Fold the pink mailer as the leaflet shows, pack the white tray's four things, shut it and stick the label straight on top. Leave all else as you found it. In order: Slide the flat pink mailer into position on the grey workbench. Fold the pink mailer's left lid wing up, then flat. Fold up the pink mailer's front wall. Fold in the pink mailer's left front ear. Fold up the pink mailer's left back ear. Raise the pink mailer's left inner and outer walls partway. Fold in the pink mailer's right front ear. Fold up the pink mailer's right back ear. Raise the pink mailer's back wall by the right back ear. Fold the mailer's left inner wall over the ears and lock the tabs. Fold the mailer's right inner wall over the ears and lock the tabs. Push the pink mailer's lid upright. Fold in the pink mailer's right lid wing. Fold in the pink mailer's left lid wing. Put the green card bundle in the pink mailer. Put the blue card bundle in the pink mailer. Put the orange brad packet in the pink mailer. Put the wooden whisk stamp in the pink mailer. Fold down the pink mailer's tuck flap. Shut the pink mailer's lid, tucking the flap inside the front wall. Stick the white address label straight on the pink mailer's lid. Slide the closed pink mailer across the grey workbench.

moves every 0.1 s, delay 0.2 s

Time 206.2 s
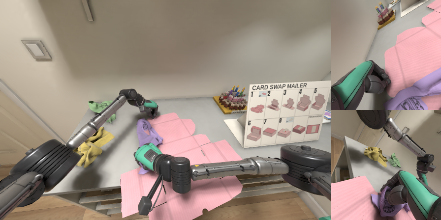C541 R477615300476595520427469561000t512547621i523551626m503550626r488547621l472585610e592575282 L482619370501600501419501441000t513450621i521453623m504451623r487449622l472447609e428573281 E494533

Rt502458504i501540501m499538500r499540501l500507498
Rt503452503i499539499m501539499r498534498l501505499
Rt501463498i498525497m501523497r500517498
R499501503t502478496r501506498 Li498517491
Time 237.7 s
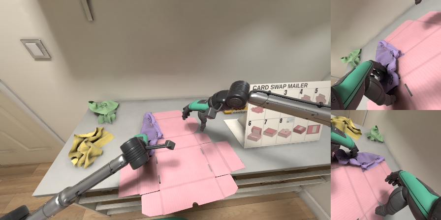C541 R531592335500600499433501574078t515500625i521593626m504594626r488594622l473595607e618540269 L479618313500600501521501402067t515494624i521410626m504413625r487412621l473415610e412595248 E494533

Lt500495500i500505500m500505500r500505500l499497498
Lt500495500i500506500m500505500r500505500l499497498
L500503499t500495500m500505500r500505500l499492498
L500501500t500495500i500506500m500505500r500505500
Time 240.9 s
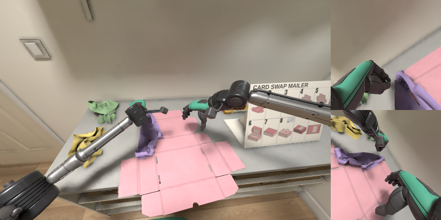C541 R531592334500600499433501574078t515500625i521593626m504594626r488594622l473595607e618540269 L472603359493594533520534408000t515458624i521448625m504450625r487449622l472409609e417586265 E494533

L500499497t502484493i499510496m501503498r500499500
L502499489498500499500t502499499i500497500m500491501r499489502l501500500
L504500480496500499500t501525502i501477502m499473503r499473502l501499500
L506500469494500499500t501535502i501464500m500464502r498465500
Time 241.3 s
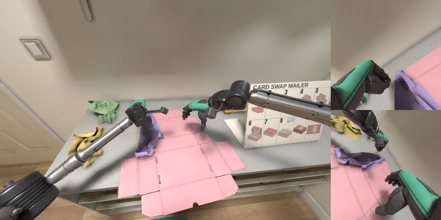C541 R531592334500600499433501574078t515500625i521593626m504594626r488594622l473595607e618540269 L472603357493595532520533408000t515455623i521447626m504449625r487446622l472410609e416586264 E494533

L507500460492500499500t500537501i500470499m501475500r500478499l501499500
L508500454490500498500i499483498m501484498l500498499e494505489
L508501451489500498500m500492498r501493499e495505489
L509501450489500498500r501494499e497506489
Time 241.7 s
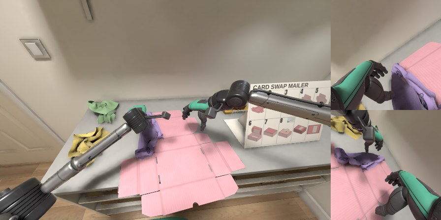C541 R531592334500600499433501574078t515500625i521593626m504594626r488594622l473595607e618540269 L475603342496597522520523405066t515494625i521412626m504414626r486415623l473410609e415588260 E494533

L509503452490500498500
L507508458491500498500
L506512465492500499500
L504516472493500499500
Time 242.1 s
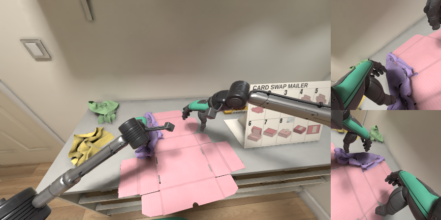C541 R531592335500600499433501574078t515500625i521593626m504594626r488594622l473595607e618540269 L478605322499600509521509403073t515497625i521410626m504409625r487409622l473411609e414592255 E494533

L504519478494500499500
L502519485
L501517492498500500500
L500515497
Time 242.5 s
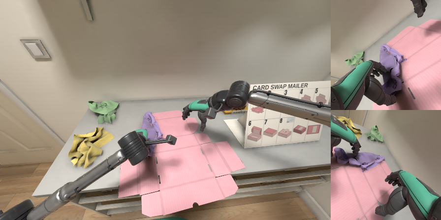C541 R531592334500600499433501574078t515500625i521593626m504594626r488594622l473595607e618540269 L480612312500600502521502402073t515497625i521410626m504409625r487409622l473411609e414595250 E494533

L500514499499501500500
L500509500
hold
hold
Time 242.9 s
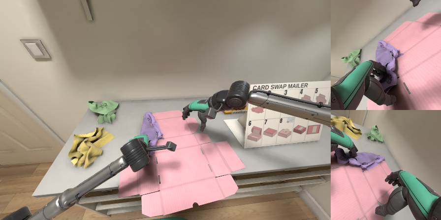C541 R531592334500600499433501574078t515500625i521593626m504594626r488594622l473595607e618540269 L480618312500600501520501402073t515497625i521410626m504409625r487409622l473411609e413595247 E494533

hold
L499500503t500497500i500503500m500504500r500503500l499502500
L499499505t500496500i500504500m500505500r500504500l499504500
L499499504t500496500i500504500m500505500r500504500l500502500
Lt500496500i500504500m500505500r500505500l500499499
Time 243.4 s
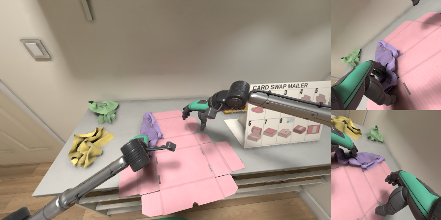C541 R531592335500600499433501574078t515500625i521593626m504594626r488594622l473595607e618540269 L480618313500600501520501402068t515495625i521413626m504412625r487411622l473415610e413595248 E494533

Lt500496500i500504500m500505500r500505500l499497498
Lt500496500i500504500m500505500r500505500l499496498
Lt500496500i500504500m500505500r500505500l499492498
Lt500496500i500505500m500505500r500505500
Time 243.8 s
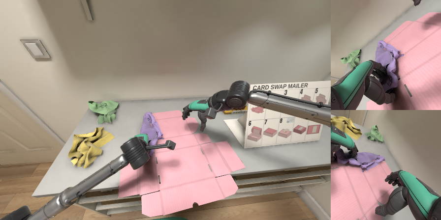C541 R531592334500600499433501574078t515500625i521593626m504594626r488594622l473595607e618540269 L480617313500600501520501402058t515491625i521417626m504418625r487417622l473418611e413595248 E494533

Lt500496500i501505500m500505500r500505500
Lt500496500i501505500m500505500r500505500
Lt500496500i500505500m500505500r500505500
Lt499496500i500506500m500505500r500505500
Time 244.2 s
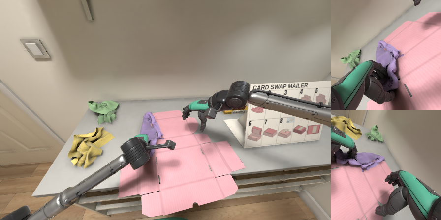C541 R531592334500600499433501574078t515500625i521593626m504594626r488594622l473595607e618540269 L480617313500600501520501402047t516486625i521422626m504425625r487424622l472410609e413595248 E494533

Lt499496500i500506500m500505500r500506500
L500500500t500496500i500506500m500505500r500506500
Lt500496500i500507500m500505500r500506500
Lt500495500i500507500m500505500r500506500
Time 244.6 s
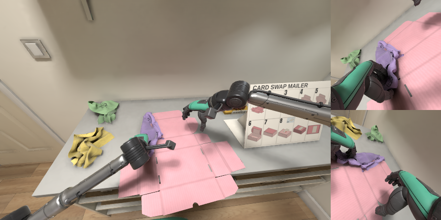C541 R531592334500600499433501574078t515500625i521593626m504594626r488594622l473595607e618540269 L480617313500600501520501402036t515481625i521429626m504431625r488431622l472410609e413595248 E494533

Lt500495500i500507499m500505500r500506500
Lt500495500i500507499m500505500r500506500
Lt500495500i500507500m500505500r500506500
Lt500495500m500505500r500506500
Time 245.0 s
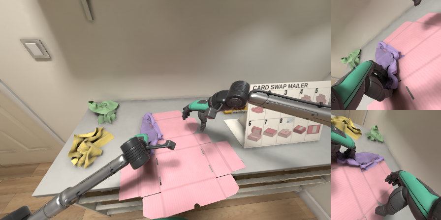C541 R531592334500600499433501574078t515500625i521593626m504594626r488594622l473595607e618540269 L480617313500600501520501402023t515476625i521437625m504438625r488438622l472410609e413595248 E494533

Lt500495500i500506500m500505500r500506500
Lt500495500i500507499m500505500r500506500
Lt500495500i500507500m500505500r500506499
Lt500494500i500506500m500505500r500506499
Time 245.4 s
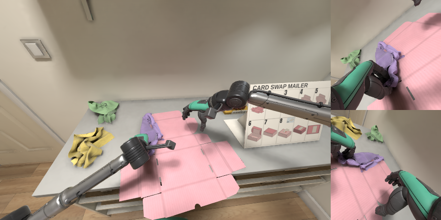C541 R531592334500600499433501574078t515500625i521593626m504594626r488594622l473595607e618540269 L480617313500600501520501402011t515470625i521443626m504444625r488446622l472410609e413595248 E494533

Lt500494500i500507499m500505500r500505500
L500500500t500493499i500508498m500506500
L500499500t500492499m500506500
Lt500490497i499506498m500502499
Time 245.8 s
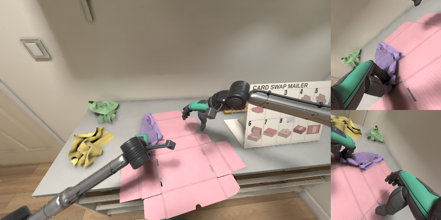C541 R531592334500600499433501574078t515500625i521593626m504594626r488594622l473595607e618540269 L480617313500600501520501402003t515467626i522448626m504449626r488452622l472410609e413595248 E494533

Lt502474490i497515494m501506496
Lt505460480i496524489m501511493l500501500
Lt506456475i498527486m501513493l500502501
Lm501513492
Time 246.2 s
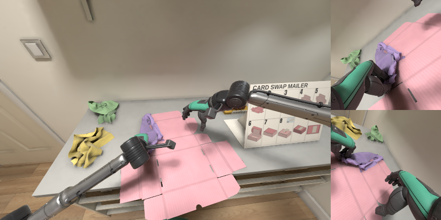C541 R531592334500600499433501574078t515500625i521593626m504594626r488594622l473595607e618540269 L480617313500600501520501402000t514464625i519449626m505450626r488453622l472411609e413595248 E494533

Ll500502501
hold
Lm503512493l501500500
hold
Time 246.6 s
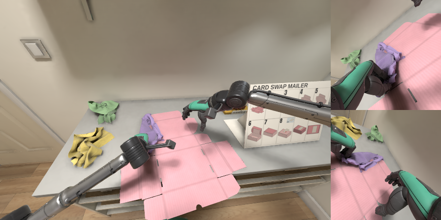C541 R531592334500600499433501574078t515500625i521593626m504594626r488594622l473595607e618540269 L480617313500600501520501402000t516463625i521448626m502451625r488453622l472413610e413595248 E494533

hold
hold
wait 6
L500491503501499500500e500497507
L499481507503498501500
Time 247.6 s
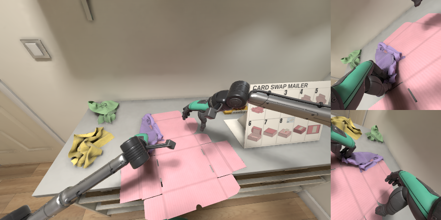C541 R531592335500600499433501574078t515500625i521593626m504594626r488594622l473595607e618540269 L480617313500600501520501402000t516463625i522448626m504451625r488453622l473412610e413595248 E494533

L499476510505497501500
L499476512505498501500
L498476516505498501500
L496478522506499501500
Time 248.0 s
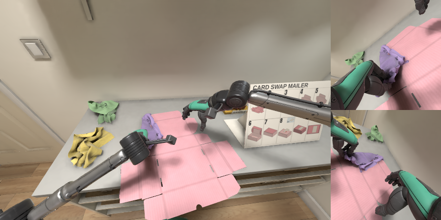C541 R531592334500600499433501574078t515500625i521593626m504594626r488594622l473595607e618540269 L479610316499600505523505403000t516462625i522448626m504451625r488453622l473412610e414593253 E494533

L496480528507499501500
L496482531507500502500
L495486533507500502500
L494491534508500502500e498490511
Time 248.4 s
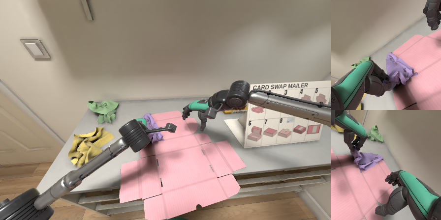C541 R531592334500600499433501574078t515500625i521593626m504594626r488594622l473595607e618540269 L478601326497599514524514404000t516462625i522448626m504451625r488453622l473412610e416590259 E494533

L494499534508500502500
L494506533507500501500
L494511532507500501500
L494512531507500501500
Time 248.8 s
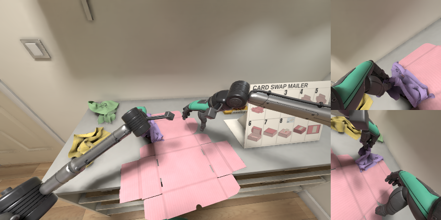C541 R531592335500600499433501574078t515500625i521593626m504594626r488594622l473595607e618540269 L475599341494597523523524406000t516462625i522448626m504451625r488453622l473412610e416587263 E494533

L495512528507500501500
L496510523506500501500
L498506514
hold
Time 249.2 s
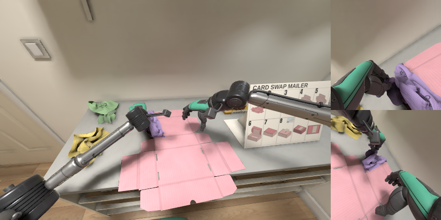C541 R531592334500600499433501574078t515500625i521593626m504594626r488594622l473595607e618540269 L473603354492595532523533408000t516462625i522448626m504451625r488453622l473412610e417587263 E494533

hold
L499500499
L499501501
L498504508
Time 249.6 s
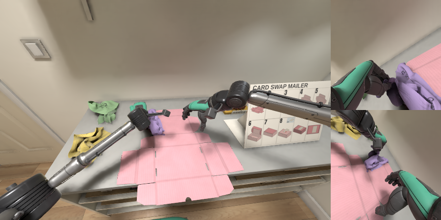C541 R531592334500600499433501574078t515500625i521593626m504594626r488594622l473595607e618540269 L473604356492594534523534409000t516462625i522448626m504451625r488453622l473412610e417587264 E494533

L497506516
L495508521e502495508
L494509522
L494509522
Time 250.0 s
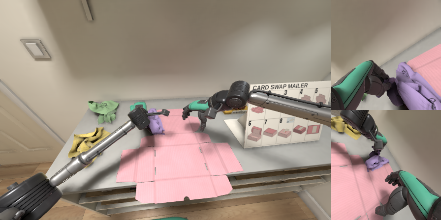C541 R531592335500600499433501574078t515500625i521593626m504594626r488594622l473595607e618540269 L472606360492594533523534409000t516462625i522448626m504451625r488453622l473412610e418586265 E494533

L495509522
L495508521
L496507518
L498505511
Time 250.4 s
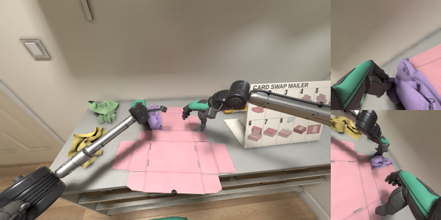C541 R531592334500600499433501574078t515500625i521593626m504594626r488594622l473595607e618540269 L469610370492594533523534409000t516462625i522448626m504451625r488453622l473412610e421584269 E494533

L499502504
hold
hold
hold
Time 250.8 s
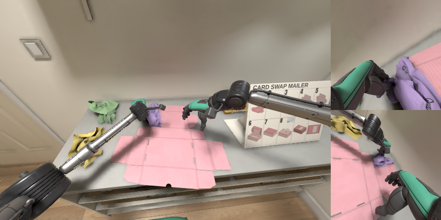C541 R531592334500600499433501574078t515500625i521593626m504594626r488594622l473595607e618540269 L469612374492594534523534409000t516462625i522448626m504451625r488453622l473412610e422584270 E494533

R500501494500494500500 L504494499500508500500
R500503487500487500500 L507489497500515500500
R500504483500484500500 L509485497500518500500
R499504483500483501500 L510486497500519500500e482490499
R500504484500484501500 L510486498500519500500e483488500
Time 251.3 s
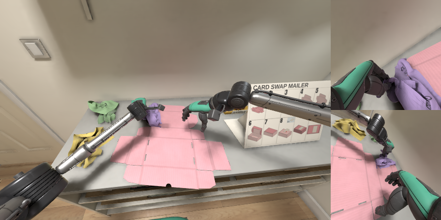C541 R531593331500600500425501566078t515500625i521593626m504594626r488594622l473595607e619540267 L471609373496594534510534407000t516462625i522448626m504451625r488453622l473412610e418583269 E494533

R500503485500485500500 L511487498500519500500e485488501
R500502490500491500500 L514488498500519499500
L517490499500519499500
L521491501500519499500
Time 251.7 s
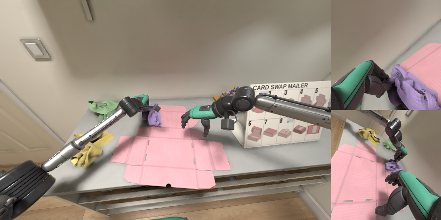C541 R531594325500600500412500547078t515500625i521593626m504594626r488594622l473595607e620540264 L476604372505594534485535407000t516462625i522448626m504451625r488453622l473412610e412578270 E494533

R500500500500500500500 L526494502500518500500
L530498504500517500500
L530502505500517500500
L526507506500515499500
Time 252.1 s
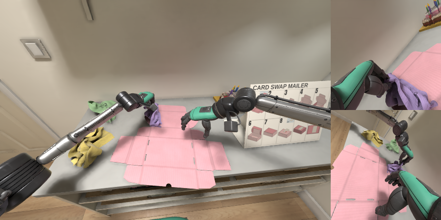C541 R531595324500600500412500547078t515500625i521593626m504594626r488594622l473595607e621540264 L486601372514594532461535415000t516462625i522448626m504451625r488453622l473412610e414574274 E494533

L522512506500512499500
L519516506500510500500
L518517506500510500500
L517516507500509500500
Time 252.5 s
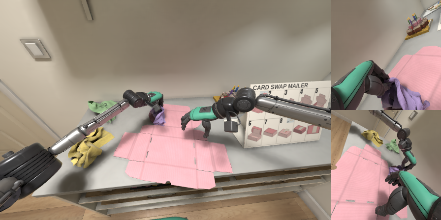C541 R531595324500600500412500547078t515500625i521593626m504594626r488594622l473595607e621540264 L496605375521594528445535424000t516462625i522447626m504451625r488453622l473412610e420572278 E494533

L515514506500508500500
L509509503
hold
L500500500500500499500
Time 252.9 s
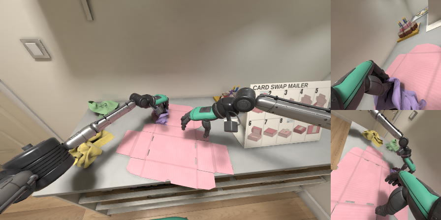C541 R531595324500600500412500547078t515500625i521593626m504594626r488594622l473595607e620540264 L503611377523594525436534431000t516462625i522447626m504451625r488453622l473412610e427571281 E494533

hold
hold
R494510499500497500500
R487522498500494500500
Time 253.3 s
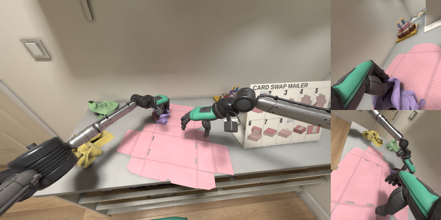C541 R531595324500600500412500547078t515500625i521593626m504594626r488594622l473595607e621540264 L503611378524594525436535431000t516462625i522447626m504451625r488453622l473412610e427571281 E494533

R481531497500491500500
R478533497500490500500
R482531497500491500500
R487525497500494500500
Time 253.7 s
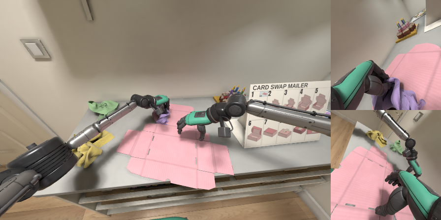C541 R525604323500600500408500538078t515500625i521593626m504594626r488594622l473595607e617545270 L503611378524594525436535431000t516462625i522447626m504451625r488453622l473412610e427571281 E494533

R493519498
R497516499501499500500e497502504
R500515500
R500514500
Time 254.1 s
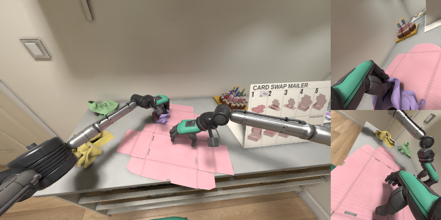C541 R521614322500600499405500531078t515500625i521593626m504594626r488594622l473595607e614548274 L503611378524594525436535431000t516462625i522447626m504451625r488453622l473412610e427571281 E494533

R500515500
R500514500
R502513499m500501500
Rm500502500
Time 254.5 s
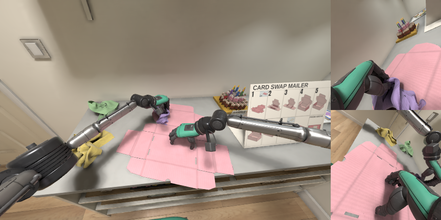C541 R520619323499600501405499531078t515499624i521593626m504592625r488594622l473595607e613549275 L503611378524594525436535431000t516462625i522447626m504451625r488453622l473412610e427571281 E494533

hold
Rt500502500m500503501
Rt500503500 L500501502
Rm500503501 L498499508500502500500
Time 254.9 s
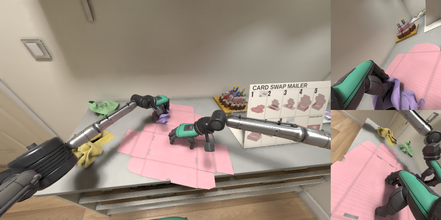C541 R520619323500600501405500531079t515499624i521593625m504592625r488594622l473595607e613549275 L503611378524594525436535431000t516462625i522447626m504451625r488453622l473412610e427571282 E494533

Rm500504501 L495498514500504500500
Rt501504501 L494498518500504500500
L494501518
L495504516500500500500
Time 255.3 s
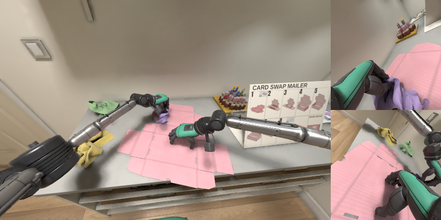C541 R520619323500600501405499531079t515499624i521593625m504592625r488594622l473595607e613549275 L502611381525594524434535434000t516462625i522447626m504451625r488453622l473412610e430569284 E494533

Rm500504502 L495507514500498500500
L496510514500496500500
Rt500504501m499505502 L496510513500496501500
Rt500505500m499505501 L498507509500497500500
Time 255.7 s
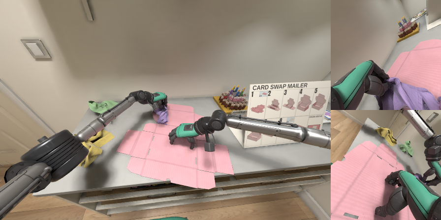C541 R520619323500600501405499531079t515499624i521593625m504592625r488594622l473595607e613549275 L500612387525594524434535433000t516462625i522447626m504451625r488453622l473412610e436568286 E494533

hold
Rm499505501
hold
Rt501505501m500505501
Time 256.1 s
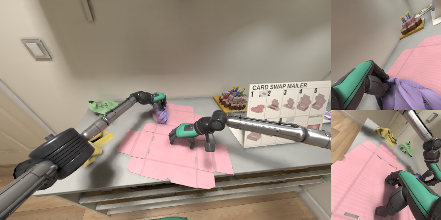C541 R520619323500600502405499531078t515500624i521593626m504593625r488594622l473595607e613549275 L499614389524594525436535431000t516462625i522447626m504451625r488453622l473412610e438567286 E494533

L501505500t503467483i497520491m501506496r499495501l499500500
L501507497t500492495i499500498m500490500r499487502l500507501
Rt501505501 L501507497t499515500i499481500m500475502r499476500l500508500
Ri500501499m499506501 Lt499522501i499479500m500480500r499477499l501507499
Lt499525502i499479499m500484499r500486499
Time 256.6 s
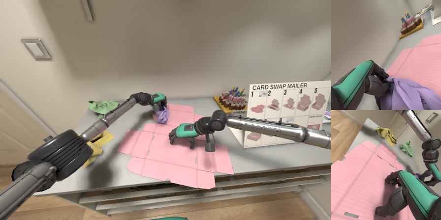C541 R520619323500600501405499531078t515500624i521593626m504593625r488594622l473595607e613549275 L499615388524594525437535431006t516462623i521443626m504439626r487440623l472419611e436569285 E494533

Rt501505501i500501500 Lt499518500i500491499m500494498r501494499l500499499
Lt499515499i500498499r501498500l500500499
Lt499513500i500501500
Ri500499500 Lm500501500r500499500l500501500
